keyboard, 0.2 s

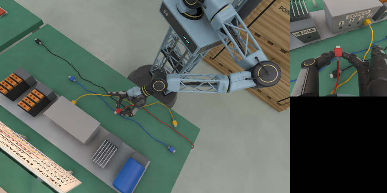R 46 877 300, -61 74 -30, -51 -7 86, 19, tips 0 -23 175, 30 107 171, 0 20 177, -30 101 174. Base. Camera 1825, 19 90 40, 98 -21 0

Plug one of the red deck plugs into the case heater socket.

> d18 f9 s29 q8 x15
